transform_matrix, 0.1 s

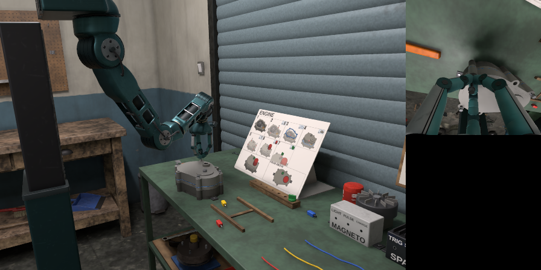R 486 198 109, -4 -7 -100, -21 -98 7, 0, tips 0 -9 152, 4 2 151, -10 5 152. Base. Camera -109 -996 520, 44 87 -24, 89 -46 -5
matrix: 0.977 -0.209 -0.038 0.486 -0.211 -0.975 -0.067 0.198 -0.023 0.074 -0.997 0.109; gripper: 0.000; thumb: 0.000 -0.009 0.152; index: 0.004 0.002 0.151; middle: -0.010 0.005 0.152
base: 0.000 0.000 0.000

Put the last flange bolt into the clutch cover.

matrix: 0.977 -0.208 -0.041 0.485 -0.211 -0.975 -0.070 0.198 -0.026 0.077 -0.997 0.103; thumb: 0.000 -0.004 0.149; index: 0.000 0.001 0.149; middle: -0.001 -0.001 0.147
